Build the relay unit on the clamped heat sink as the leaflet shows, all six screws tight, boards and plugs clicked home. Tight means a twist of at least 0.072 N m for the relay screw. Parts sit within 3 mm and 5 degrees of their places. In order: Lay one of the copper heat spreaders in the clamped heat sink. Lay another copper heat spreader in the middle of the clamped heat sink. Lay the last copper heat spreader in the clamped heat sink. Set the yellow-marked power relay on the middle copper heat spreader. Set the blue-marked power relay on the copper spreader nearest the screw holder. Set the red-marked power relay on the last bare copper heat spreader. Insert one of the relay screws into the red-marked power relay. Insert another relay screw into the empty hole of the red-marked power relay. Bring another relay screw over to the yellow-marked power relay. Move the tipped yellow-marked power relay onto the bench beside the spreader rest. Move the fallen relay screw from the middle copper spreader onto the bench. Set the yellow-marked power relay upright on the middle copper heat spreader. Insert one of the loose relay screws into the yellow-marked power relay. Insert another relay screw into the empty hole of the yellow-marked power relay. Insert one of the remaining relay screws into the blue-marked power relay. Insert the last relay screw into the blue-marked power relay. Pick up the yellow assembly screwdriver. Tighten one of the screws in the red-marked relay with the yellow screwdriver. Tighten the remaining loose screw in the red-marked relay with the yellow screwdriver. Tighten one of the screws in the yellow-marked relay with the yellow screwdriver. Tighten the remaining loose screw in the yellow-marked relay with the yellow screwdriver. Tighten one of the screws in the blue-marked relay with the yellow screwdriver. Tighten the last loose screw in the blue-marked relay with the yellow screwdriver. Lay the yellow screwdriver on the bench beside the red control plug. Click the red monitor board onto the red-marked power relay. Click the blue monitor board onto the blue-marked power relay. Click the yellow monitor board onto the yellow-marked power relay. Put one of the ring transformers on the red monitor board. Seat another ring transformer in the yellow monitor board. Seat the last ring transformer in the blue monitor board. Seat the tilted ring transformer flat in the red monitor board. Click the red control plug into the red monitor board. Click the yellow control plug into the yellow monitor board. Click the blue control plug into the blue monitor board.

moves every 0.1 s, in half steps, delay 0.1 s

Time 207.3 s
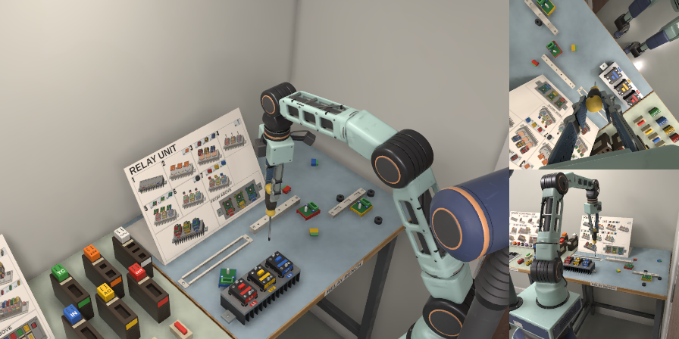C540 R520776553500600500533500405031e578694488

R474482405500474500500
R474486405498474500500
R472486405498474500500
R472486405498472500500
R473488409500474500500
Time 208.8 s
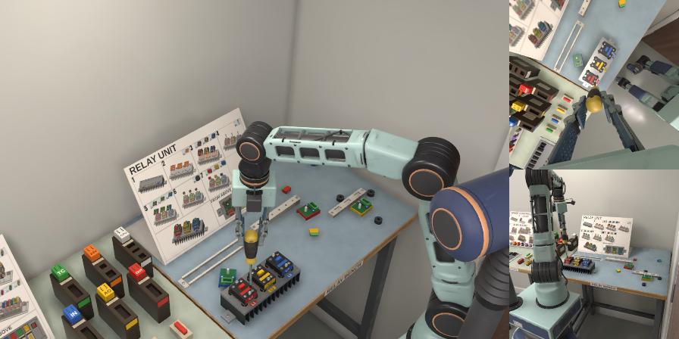C540 R507772507500600500599500512031e587687473

R501500496500390500500
R500500498500390500500
R502500498500392500500
R503500496500394500500
R505500497500392500500
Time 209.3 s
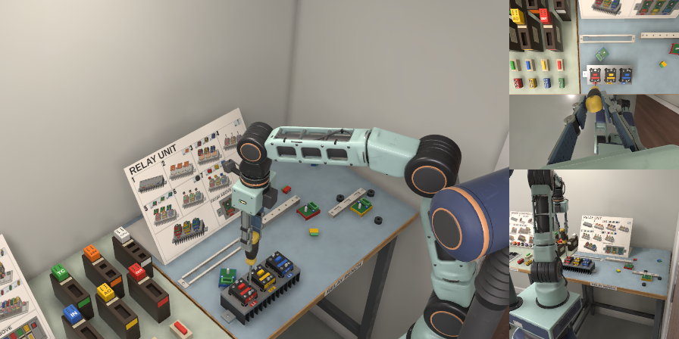C540 R508772507500600500542500591031e588687475

R504498499500392500500
R504498501500392500500
R504500501500392500500
R504500501500392500500
R504500501500390500500
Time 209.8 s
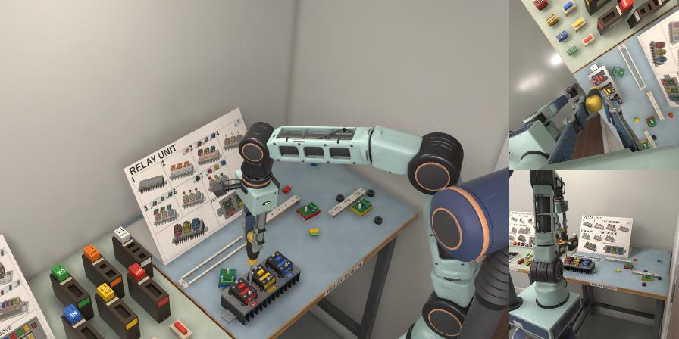C540 R509772506500600500445500584031e590687477

R504500503500392500500
R503500505500392500500
R501500504500390500500
R499500504500392500500
R500500502500400500500
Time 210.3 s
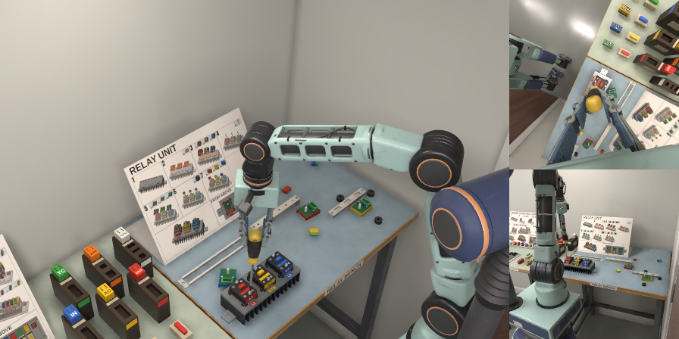C540 R509772507500600500400500496031e591687479

R502508502500436500500
R502516500
R500514500
R500504500500500500500
R500500500
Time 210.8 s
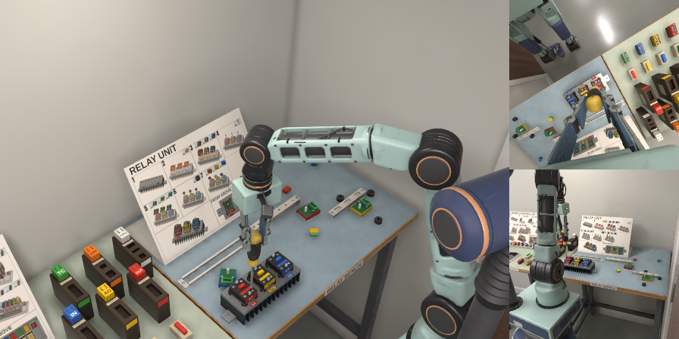C540 R510774507501600500413501450031e591687481

hold
hold
R498502502
R495506503502500500500
R497512504
R500514500500508500500
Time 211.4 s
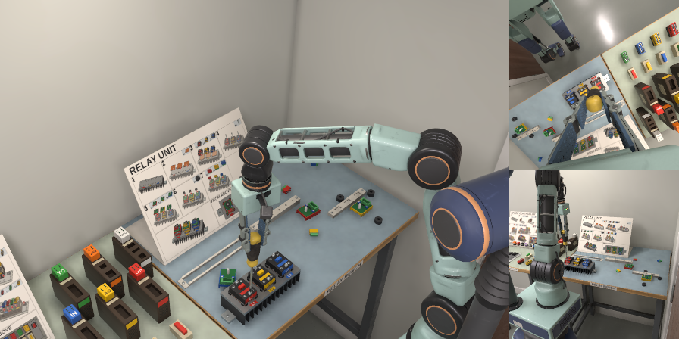C540 R509775508501600501413501450031e590688481

R500508498500544500500
R503504496500582500500
R501504496500600500500
R501504496500606500500
R501504496500606498500
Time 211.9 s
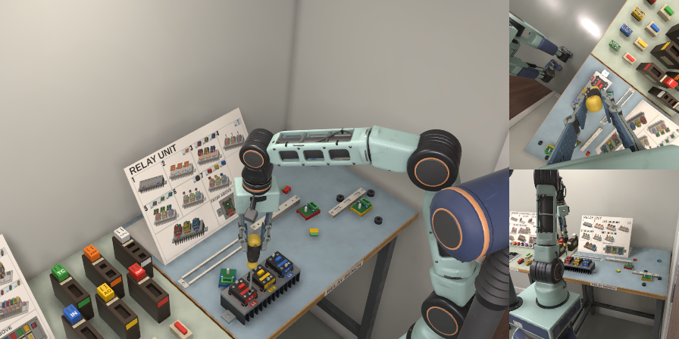C540 R509776507500600501400500498031e590688480

R501504496500606498500
R501504496500606500500
R501504496498604500500
R499504496498606498500
R499504496498604498500
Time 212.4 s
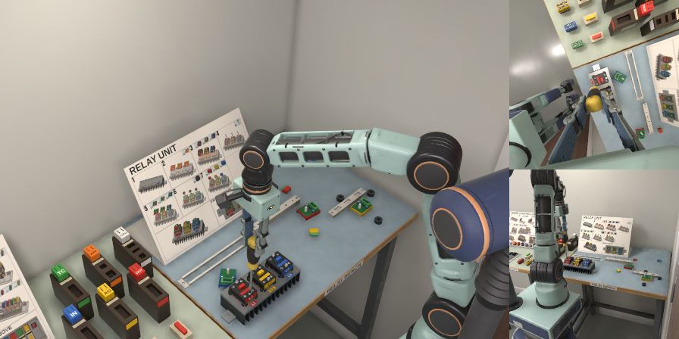C540 R509776506500600500444500583031e589687477

R499504496498606498500
R498504498498606500500
R496504497498606500500
R496504499498604498500
R496504499498606500500
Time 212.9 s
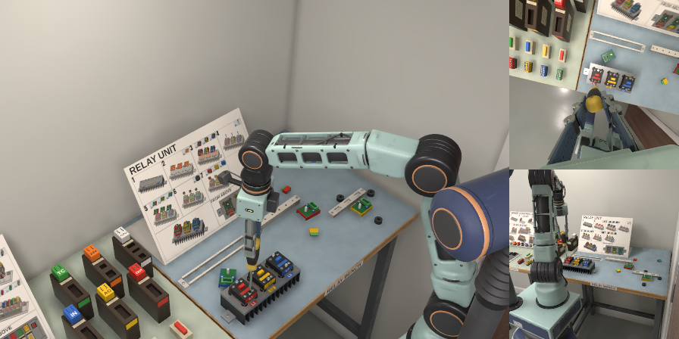C540 R508776506499600500537500593031e588687475

R498504500498604500500
R498504500498606500500
R498504502498606500500
R500504502498606500500
R500504502500606500500
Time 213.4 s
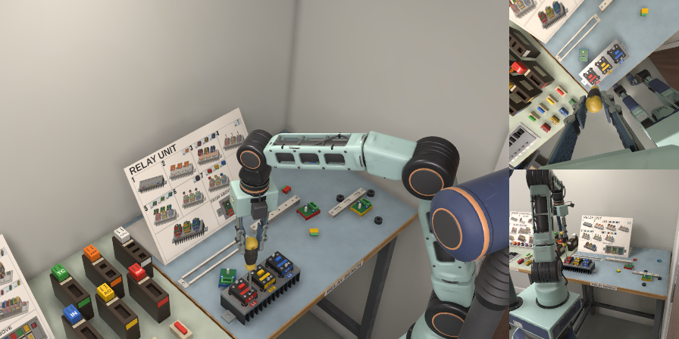C540 R507777507499600500598501521031e587687474

R500504502500606500500
R500504502498606500500
R502504502498604500500
R502504502498598500500
R502504500498562500500
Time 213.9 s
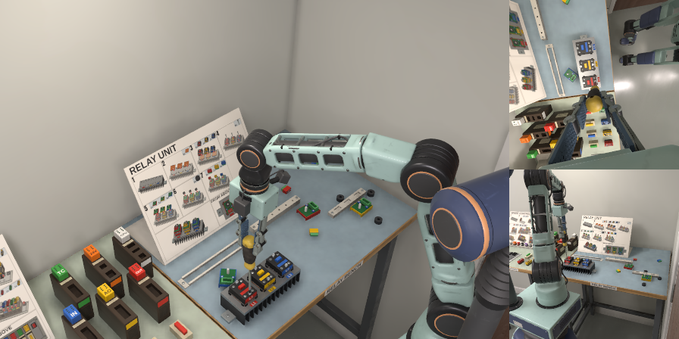C540 R507777508499600501572501430031e586687472

hold
hold
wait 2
R498496498
R498488498498494500500
R498488498498458500500
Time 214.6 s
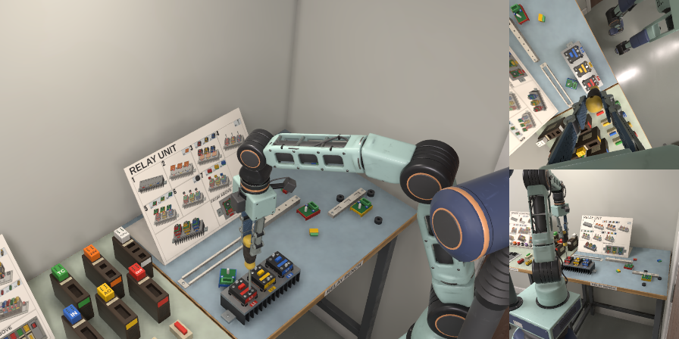C540 R507776508499600501550501413031e586687471

R500494498500418500500
R500500498500398500500
R501500496500394500500
R501500496500394500500
R501500496500398500500
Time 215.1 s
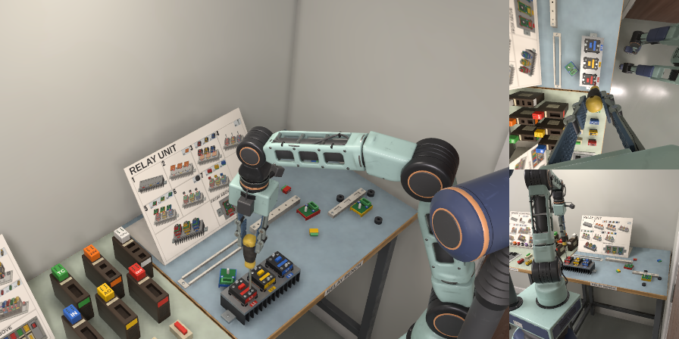C540 R507775507499600500594501467031e586687473

R503500496500394500500
R504500499500394500500
R504498499500396500500
R504498499500396500500
R502500498500396500500
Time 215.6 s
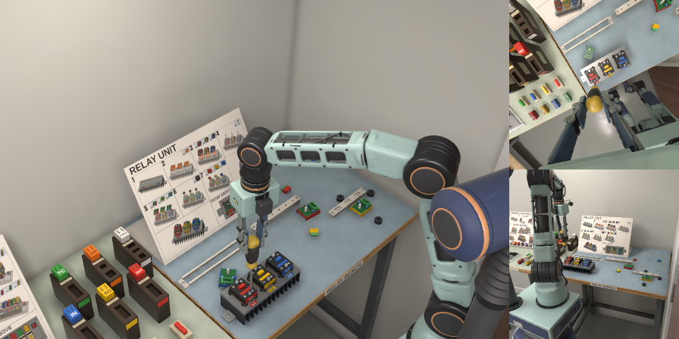C540 R508775506500600499580501560031e588687475

R504500501500396500500
R504500503500394500500
R504500503500394500500
R504500503500396500500
R502500502500398500500
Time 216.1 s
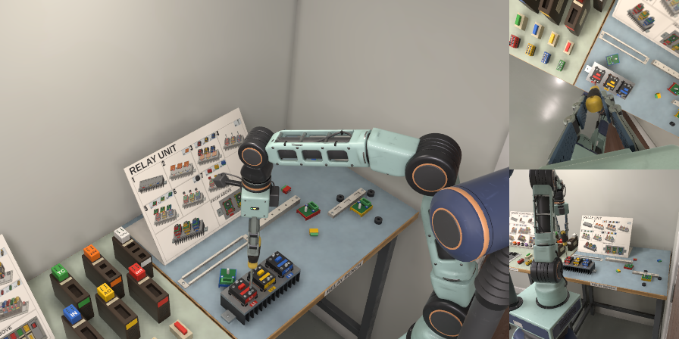C540 R509775507500600499494501600031e589687476

R502500502500394500500
R501500504500394500500
R501500504500394500500
R499500504500396500500
R500500502500396500500
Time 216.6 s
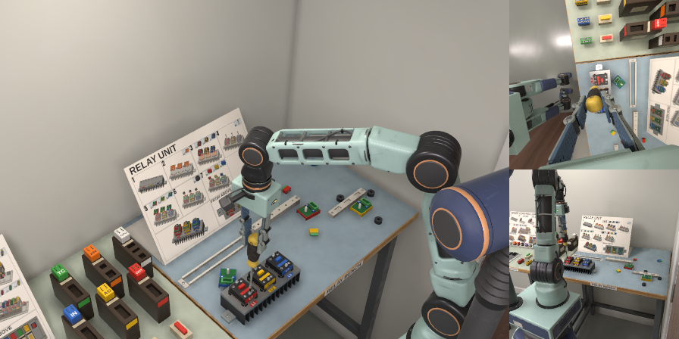C540 R509775507501600500414501551031e589687479

R499500504500396500500
R497500504500396500500
R496502501500402500500
R498508502500440500500
R500512500500478500500
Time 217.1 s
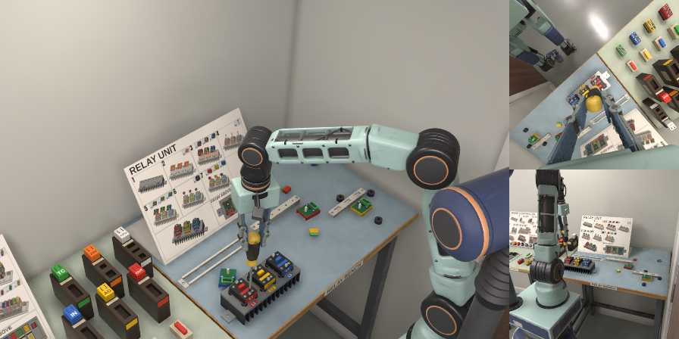C540 R509775508501600501409501459031e590688482

R500510500
hold
R500506500
hold
R500506500500508500500
R500506498500544500500
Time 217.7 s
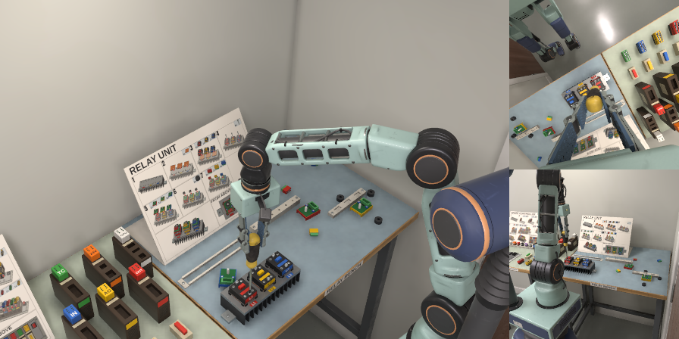C540 R509777508501600501413501450031e590688482

R502506498500584500500
R503506496500602500500
R503506496500606500500
R501506496500608500500
R501506496500606500500
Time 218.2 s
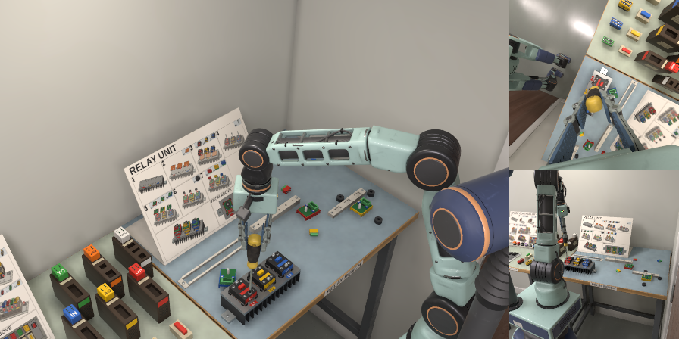C540 R509777508501600500402501518031e590688480

R499506496500606500500
R498506498500608500500
R498506498500606500500
R498506498500606500500
R498506498500608498500
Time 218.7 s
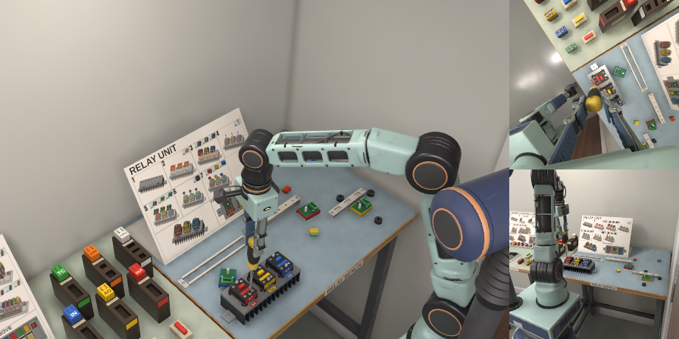C540 R509777507501600499460501592031e589687478

R496506497500606498500
R496506499500608498500
R498506500500608500500
R498506502500606500500
R498506502500606500500
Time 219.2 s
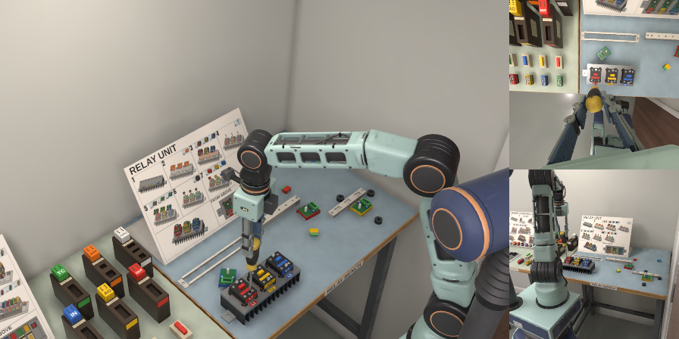C540 R508777506500600499554501584031e588687476

R498506502500610498500
R498506502500608498500
R500506502500606500500
R499506504498608500500
R499506504498608500500
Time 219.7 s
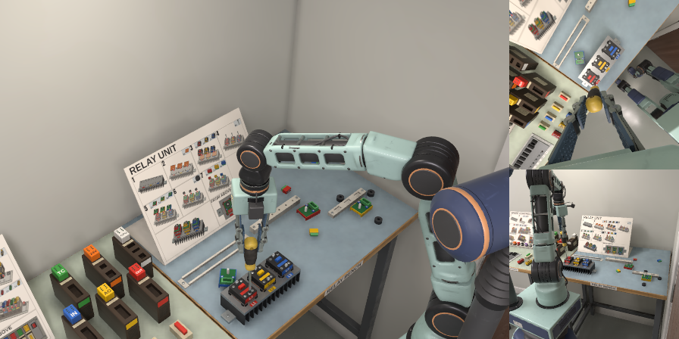C540 R507777507499600500600501502031e587687474

R500506502500608498500
R500506502500608498500
R502504502500600500500
R502496502498564500500
R500488500498516500500
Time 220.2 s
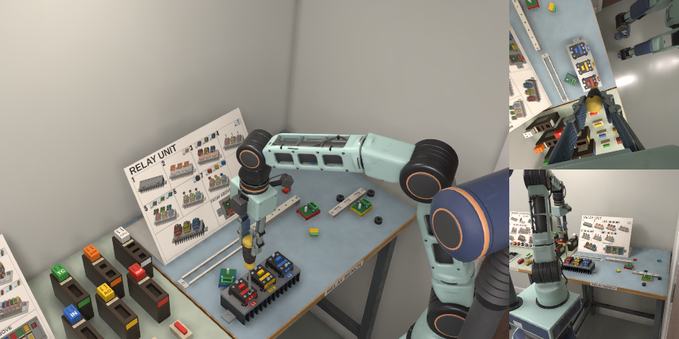C540 R507777508499600501558501419031e586687472

R498488498500462500500
R499494496500418500500
R501500496500398500500
R501500496500398500500
R503500496500396500500
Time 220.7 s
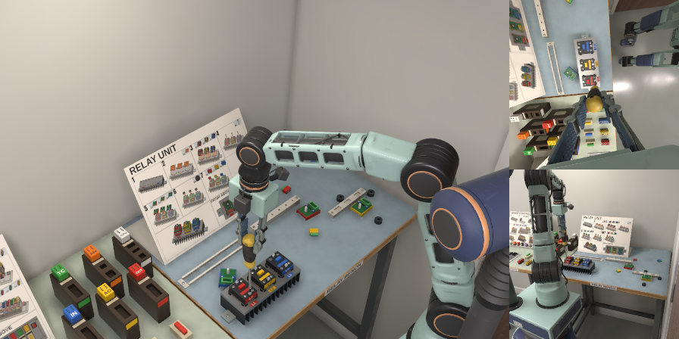C540 R507775507499600500586501449031e586687473

R503500496500396500500
R502500498500396500500
R502498498500396500500
R502498498500394500500
R504500499500396500500
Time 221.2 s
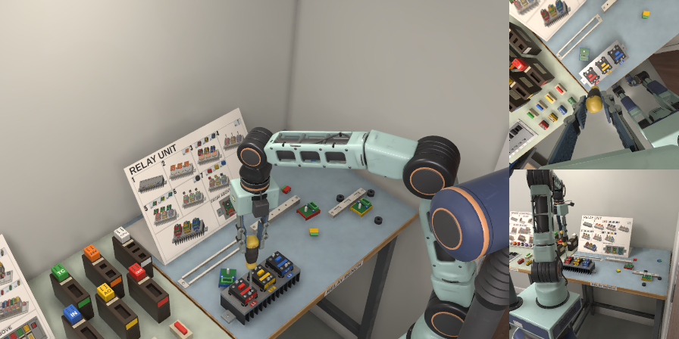C540 R508775506499600499590501543031e587687474

R504500501500398500500
R504500501500396500500
R504500501500396500500e498500500
R504500501500394500500
R502500500500396500500
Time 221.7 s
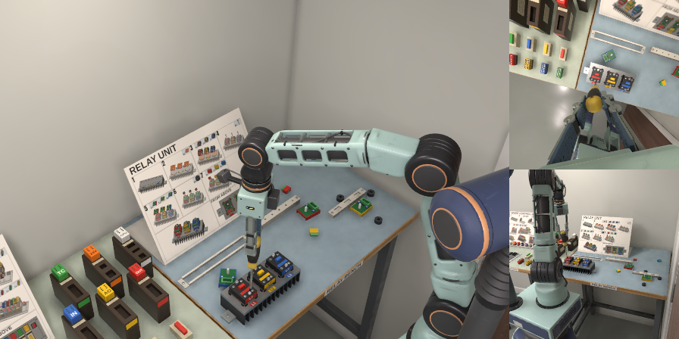C540 R509775507500600499515501599031e588687476

R504500503500396500500
R501500504500394500500
R501500504500396500500
R499500504500394500500
R499500504500394500500
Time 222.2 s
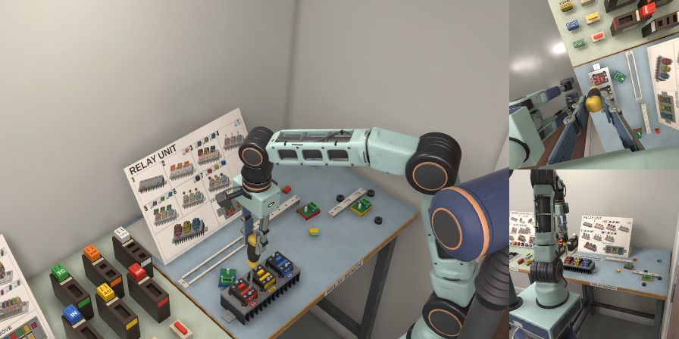C540 R509775507501600500426501567031e589687477

R499500504500396500500
R499500504500398500500
R498500502500396500500
R498502502500402500500
R498508502500438502500
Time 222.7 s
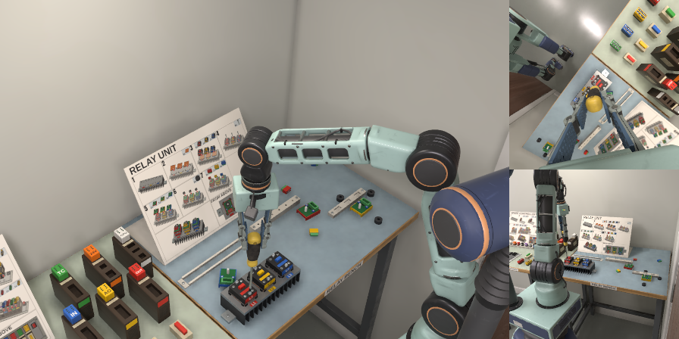C540 R509775508501600501403501476031e589688480

R500514500
R500510500
R500506500500500500500
hold
hold
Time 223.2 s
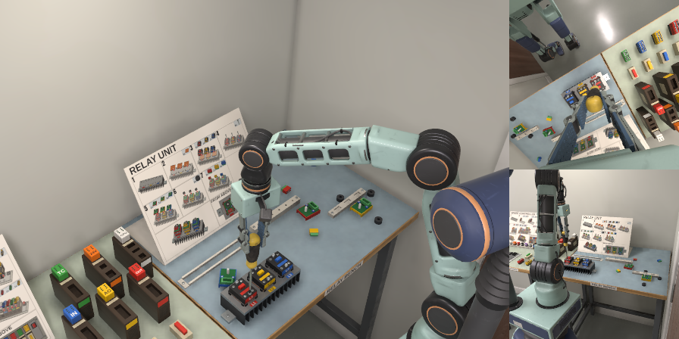C540 R509777508500600501413501450031e590688481

R500506498500544500500
R502506498500588500500
R503506496500606500500
R501506496500606500500
R501506496500608500500
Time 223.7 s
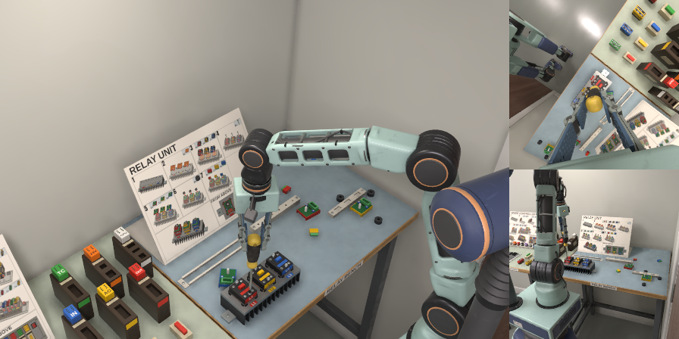C540 R509777508501600501400501498031e589688479

R500506498500610500500
R500506498500608500500
R499506496500608500500
R498506498500606500500
R498506498500606500500
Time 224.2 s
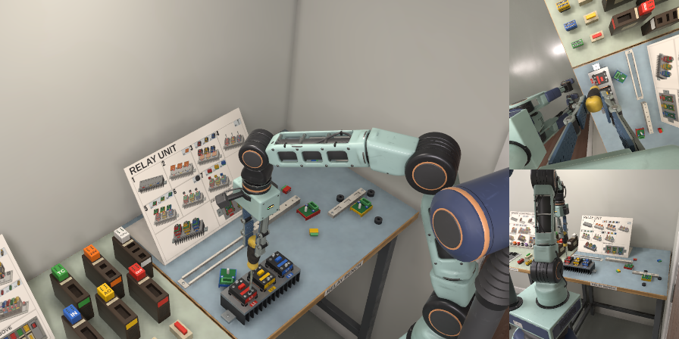C540 R509777507501600500443501582031e588687477

R496506497500606500500
R496506497500608498500
R496506499500608500500
R498506500500608500500
R498506500500608500500
